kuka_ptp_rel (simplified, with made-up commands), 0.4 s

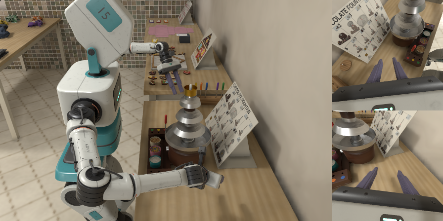R joints 86 74 -98 97 -50 43 -59, 529 -265 136, 38 66 -64, 87 -50 0, 74. L joints 108 89 -96 120 -69 67 -24, 425 292 227, 34 -48 -81, -80 -59 1, 37. Torso joints 331. Base. Camera 336 -1056 910, 1 86 -51, 100 -2 0

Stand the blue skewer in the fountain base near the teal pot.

L: PTP_REL {A1 -0.79, A2 -1.03, A3 3.36, A4 -11.77, A5 -5.34, A6 4.02, A7 6.63}
